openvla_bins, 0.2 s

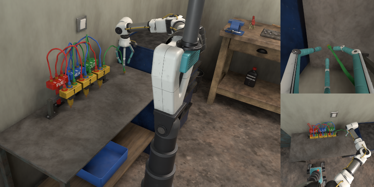R -112 -212 1920, -6 77 63, -86 29 -43, 48, tips 0 -31 200, 27 16 200, -26 15 200. Base. Camera 929, 8 -84 -53

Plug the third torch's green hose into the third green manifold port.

128 143 134 137 136 146 70 128 128 128 128 128 128 128 128 128 128 128 128
